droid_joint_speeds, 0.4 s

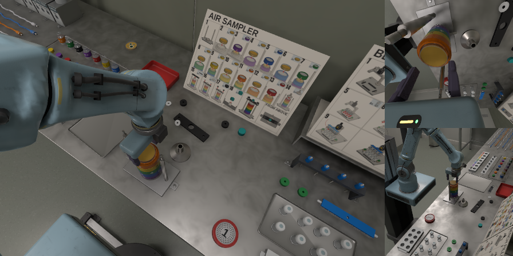R joints -14 17 -2 121 -12 48 89, 449 86 172, 0 0 -100, 100 1 0, 62. Torso joints 552. Base. Camera 285 -125 664, 45 26 -86, 55 -83 4

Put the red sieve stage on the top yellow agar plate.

[0.43, -0.06, -0.12, 0.14, 0.08, -0.10, -0.57, 0.00, 0.000, 0.000, 0.000, 0.000]
